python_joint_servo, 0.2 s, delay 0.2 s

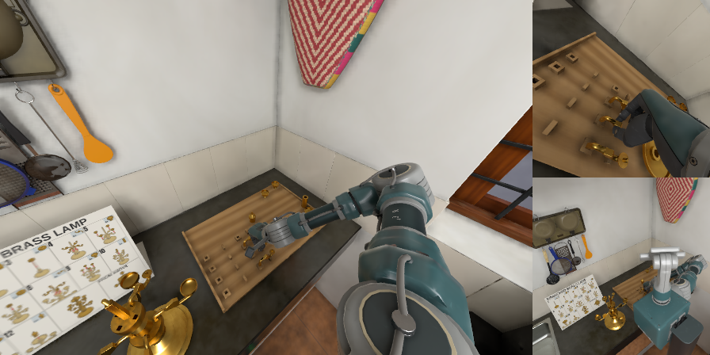R joints 73 76 -114 120 18 -43 84, 436 -281 56, 0 1 -100, 100 -3 0, 0, tips 15 34 124, 16 54 126, 7 44 68, -10 41 61, -21 40 55. Torso joints 862. Base. Head -40 38. Camera 119 -61 700, 60 -50 -62, -64 -77 0
arm.servo_j([1.273, 1.331, -1.991, 2.093, 0.315, -0.759, 1.459])
arm.gripper.move(0.000)
arm.move_thumb(0.015, 0.034, 0.124)
arm.move_index(0.016, 0.054, 0.126)
arm.move_middle(0.007, 0.044, 0.068)
arm.move_ring(-0.010, 0.041, 0.061)
arm.move_little(-0.021, 0.040, 0.055)
torso.move(0.862)
base.move(0.000, 0.000, 0.000)
head.move(-0.697, 0.661)

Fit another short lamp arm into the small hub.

arm.servo_j([1.329, 1.377, -1.972, 2.149, 0.405, -0.778, 1.353])
arm.move_thumb(0.017, 0.049, 0.119)
arm.move_index(0.019, 0.037, 0.119)
arm.move_middle(0.007, 0.044, 0.064)
arm.move_ring(-0.010, 0.042, 0.057)
arm.move_little(-0.021, 0.040, 0.052)
